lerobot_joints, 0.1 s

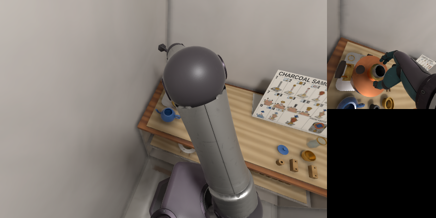R joints -58 40 -31 89 -20 36 72, 569 268 273, 0 0 -100, 93 -36 0, 67, tips 15 6 124, 24 88 126, 6 88 125, -10 40 63, -21 38 57. Torso joints 748. Base. Camera 6 180 858, 48 18 -86, 35 -94 0
{"j1.pos": -57.8, "j2.pos": 40.2, "j3.pos": -30.8, "j4.pos": 89.1, "j5.pos": -19.9, "j6.pos": 35.6, "j7.pos": 72.3, "grip.pos": 70, "thumb_x.pos": 14.6, "thumb_y.pos": 5.8, "thumb_z.pos": 124.3, "index_x.pos": 24.1, "index_y.pos": 88.0, "index_z.pos": 125.6, "middle_x.pos": 6.5, "middle_y.pos": 87.5, "middle_z.pos": 125.5, "ring_x.pos": -10.0, "ring_y.pos": 40.4, "ring_z.pos": 63.2, "little_x.pos": -21.2, "little_y.pos": 38.0, "little_z.pos": 57.4, "t1.pos": 748.2, "forward.pos": 0.0, "left.pos": 0.0, "turn_left.pos": 0.0}

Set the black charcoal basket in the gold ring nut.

{"j1.pos": -57.8, "j2.pos": 38.4, "j3.pos": -30.7, "j4.pos": 88.5, "j5.pos": -19.9, "j6.pos": 37.7, "j7.pos": 71.0, "grip.pos": 69, "thumb_x.pos": 14.4, "thumb_y.pos": 6.3, "thumb_z.pos": 124.3, "index_x.pos": 24.0, "index_y.pos": 87.8, "index_z.pos": 125.6, "middle_x.pos": 6.5, "middle_y.pos": 87.3, "middle_z.pos": 125.4, "ring_x.pos": -10.0, "ring_y.pos": 40.4, "ring_z.pos": 64.4, "little_x.pos": -21.1, "little_y.pos": 38.3, "little_z.pos": 57.9, "t1.pos": 748.1, "forward.pos": -0.1, "left.pos": -0.2, "turn_left.pos": 0.0}
